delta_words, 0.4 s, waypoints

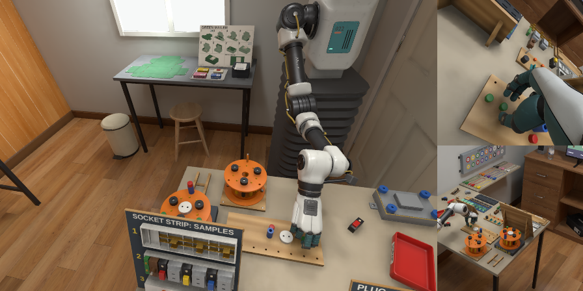R 233 638 326, 0 100 0, -20 0 -98, 28, tips 15 26 125, 24 68 125, 6 68 125, -10 40 66, -21 39 60. Base. Camera 685, -2 65 76, 100 4 0

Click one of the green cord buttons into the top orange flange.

R left 1 down 12 tipaway 0 close 14t500508500i500493500m500493500r500500500l500500500 B500500500
